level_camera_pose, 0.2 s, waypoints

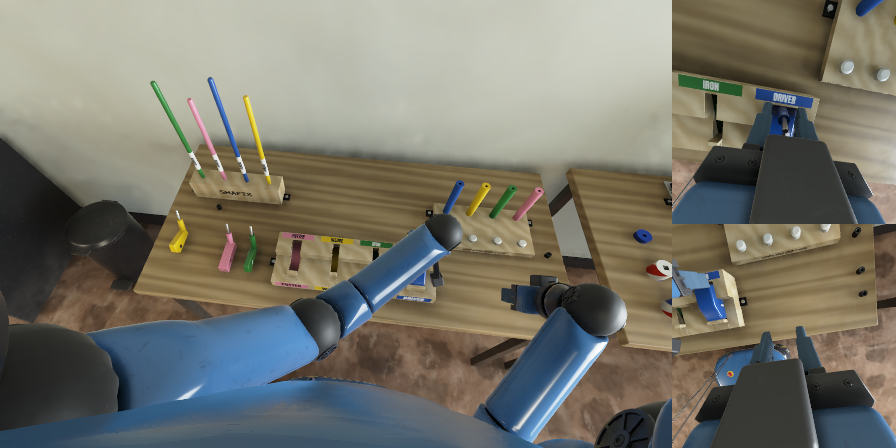R 387 684 237, 4 91 41, 99 0 -11, 34. L 220 781 397, 4 95 31, 99 0 -11, 34. Base. Camera 872, 0 85 52, 100 0 0
R597671309504591541599500489034 L555695349504595531599500489034 B500500500

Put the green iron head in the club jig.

L555692349504595531599500489034
